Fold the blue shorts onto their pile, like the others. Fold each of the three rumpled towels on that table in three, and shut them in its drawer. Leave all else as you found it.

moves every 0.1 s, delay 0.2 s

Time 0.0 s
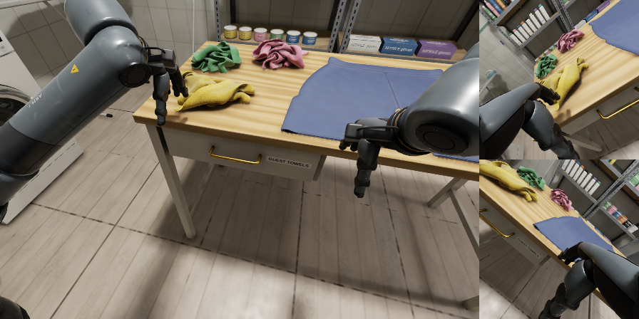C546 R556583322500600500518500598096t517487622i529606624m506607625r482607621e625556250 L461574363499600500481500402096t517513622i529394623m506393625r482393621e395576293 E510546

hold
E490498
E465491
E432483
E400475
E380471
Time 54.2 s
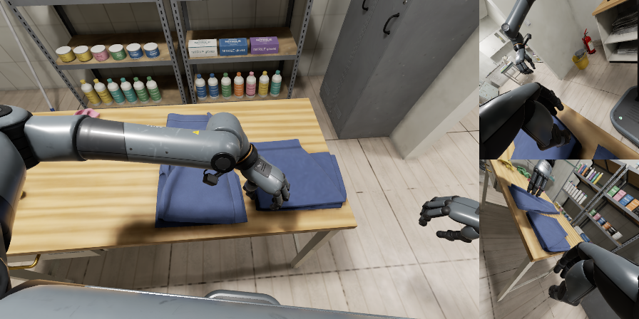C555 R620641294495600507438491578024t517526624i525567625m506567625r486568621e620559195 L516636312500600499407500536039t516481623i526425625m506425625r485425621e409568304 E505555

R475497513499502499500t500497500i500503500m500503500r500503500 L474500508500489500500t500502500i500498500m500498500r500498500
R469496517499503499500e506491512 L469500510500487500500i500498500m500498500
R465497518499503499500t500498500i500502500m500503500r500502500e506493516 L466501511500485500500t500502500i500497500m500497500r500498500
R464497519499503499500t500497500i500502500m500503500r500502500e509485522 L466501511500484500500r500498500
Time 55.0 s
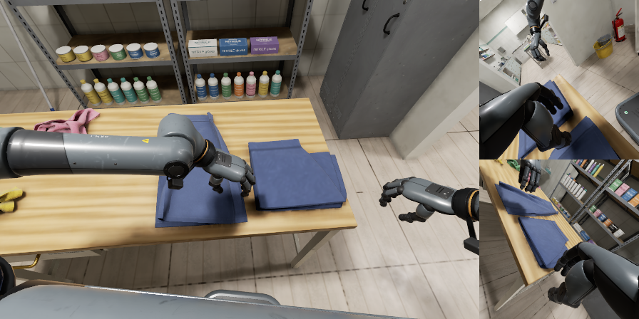C555 R598639306497600504444495582034t517521624i526572625m506573625r485572621e625549208 L493636320500600500400500501047t516485623i526422625m506421625r485421621e390561289 E505555

R463499518500504500500t500498500i500502500r500502500 L469501511500484500500t500502500i500498500m500498500r500498500
R463499518500504500500t500496500i500504500m500503500r500504500 L470502511500484501500i500498500m500498500r500498500
R462499518499503500500t500498500i500502500r500502500 L471502511500485501500t500502500i500498500m500498500r500498500
R462499519499503499500t500496500i500504500m500504500r500504500 L472502511500485500500t500502500i500498500m500498500r500498500
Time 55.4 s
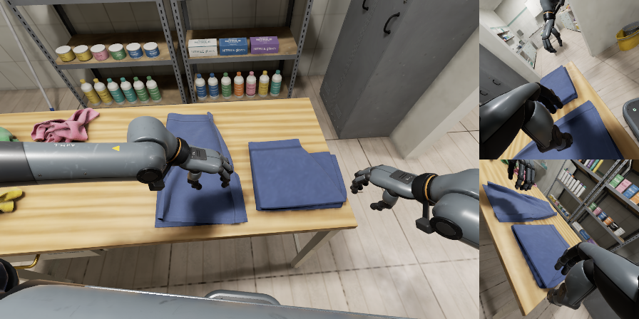C555 R582638314498600503448497585041t517518624i526575625m506576625r485576621e627555217 L480636325500600500403500476051t517487623i527420625m506419625r484419621e383556279 E505555

R461499519499503499500t500498500i500502500m500502500r500502500 L472502512500484500500t500502500i500498500m500498500r500498500
R461499518499503500500t500496500i500504500m500504500r500504500 L473502511500484500500t500502500i500498500m500498500r500498500
R461500518499503500500t500498500i500502500m500502500r500502500 L474503510500484500500t500502500i500498500m500498500r500498500
R461500518500503500500t500496500i500504500m500504500r500504500 L475503510500485500500t500503500i500498500m500498500r500498500
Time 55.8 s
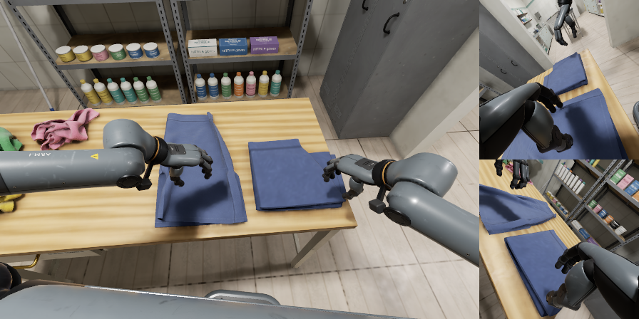C555 R565638322499600501452499588047t517515624i526579625m506579625r485579621e624577225 L467637330500600500411500454056t517489623i527417625m506417625r484417621e379553272 E505555

R461500517500504500500t500498500i500502500m500502500r500502500 L475502511500485501500i500498500m500498500r500498500
R460501517500504500500t500495500i500504500m500504500r500504500 L476503511500486501500t500503500i500497500m500497500r500497500
R458503517500504500500t500498500i500502500m500502500r500502500 L476504510500486500500
R457504517500504500500t500495500i500504500m500504500r500504500 L476504510500487500500t500503500i500497500m500497500r500497500
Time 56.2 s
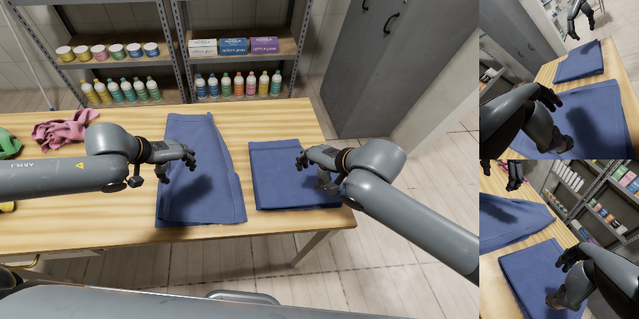C555 R550638329500600500456500590053t516512624i527582625m506582625r484582621e616592239 L457638334500600500423500436060t517491623i527415625m506415625r484415621e376551266 E505555

R456505517500503500500t500498500i500502500m500502500r500502500 L477504510500487500500
R456507517500503500500t500496500i500504500m500504500r500504500 L477505510500486500500t500503500i500498500m500498500r500497500
R456508517501504500500i500502500m500502500r500502500 L478506510500486501500i500498500m500498500e498500497
R456509517501504500500t500496500i500504500m500504500r500504500 L479506510500487501500t500503500i500497500m500497500r500497500
